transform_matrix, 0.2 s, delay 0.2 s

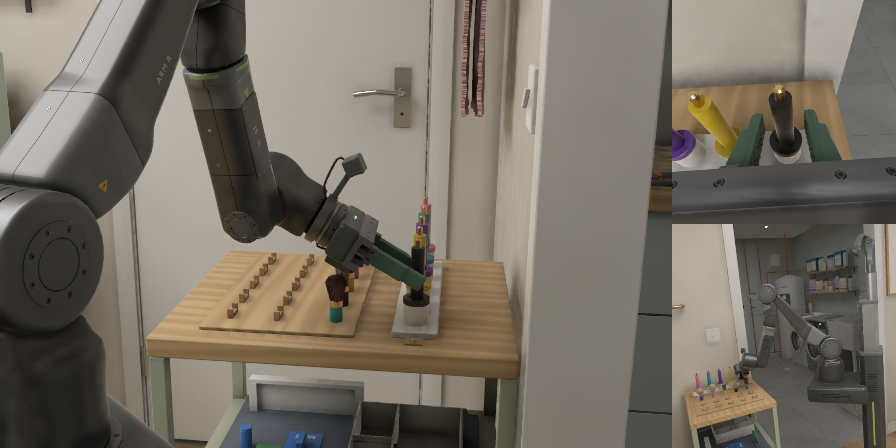R 589 36 78, 60 -62 -51, -72 -69 0, 38. Base. Camera -149 -686 416, 62 74 -25, 77 -64 0
matrix: 0.350 -0.722 0.597 0.589 -0.364 -0.692 -0.623 0.036 0.863 0.000 -0.505 0.078; gripper: 0.038
base: 0.000 0.000 0.000

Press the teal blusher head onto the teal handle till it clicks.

matrix: 0.384 -0.710 0.591 0.566 -0.388 -0.705 -0.594 0.061 0.838 -0.001 -0.546 0.097
